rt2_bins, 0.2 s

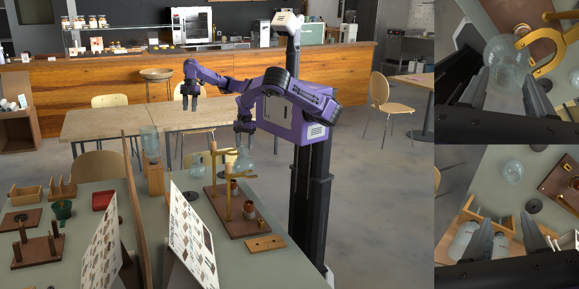R 361 -419 386, 13 7 -99, -48 88 0, 42. L 251 -82 266, 0 0 -100, 51 -86 0, 51. Base. Camera 1216 1296 917, -48 -80 -36, -86 52 -2

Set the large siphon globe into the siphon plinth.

0 128 128 128 128 128 128 140 140 126 128 128 128 128 143 128 128 128
